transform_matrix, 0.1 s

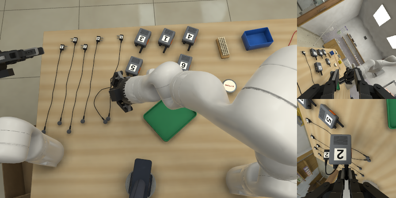R 264 122 144, 17 55 -82, -82 -37 -42, 7. L 323 370 238, 34 -94 9, -50 -10 86, 37. Camera -7 -24 922, 32 4 -95, 14 -99 0
right matrix: 0.539 -0.825 0.173 0.264 -0.749 -0.375 0.546 0.122 -0.386 -0.424 -0.819 0.144; gripper: 0.007
left matrix: 0.796 -0.501 0.339 0.323 0.338 -0.097 -0.936 0.370 0.502 0.860 0.092 0.238; gripper: 0.037

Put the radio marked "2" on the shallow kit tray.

right matrix: 0.538 -0.826 0.171 0.262 -0.765 -0.393 0.510 0.116 -0.353 -0.405 -0.843 0.141; gripper: 0.000
left matrix: 0.796 -0.501 0.340 0.323 0.339 -0.097 -0.936 0.370 0.502 0.860 0.093 0.238
